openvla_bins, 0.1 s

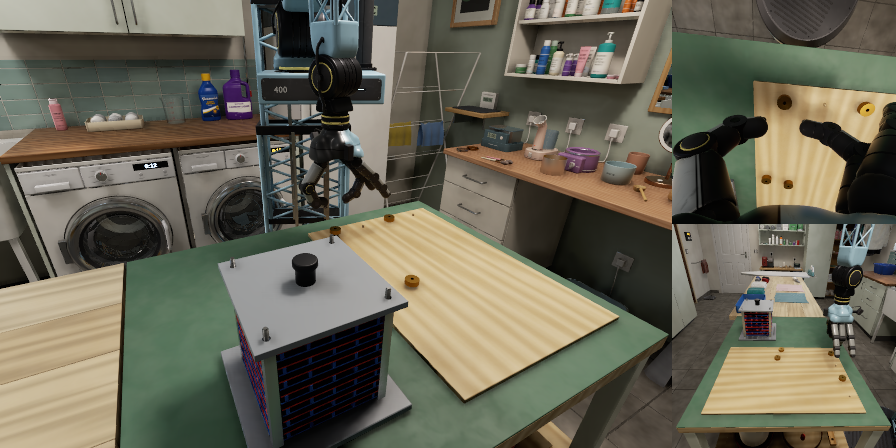R -2 -48 833, 0 89 45, 87 -22 44, 39, tips 0 -32 157, 30 124 157, 0 30 160, -30 124 157. Base. Camera 413, 1 -90 -44

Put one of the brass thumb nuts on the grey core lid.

128 136 132 128 128 128 65 128 128 128 128 128 128 128 128 128 128 128 128 128 128 128
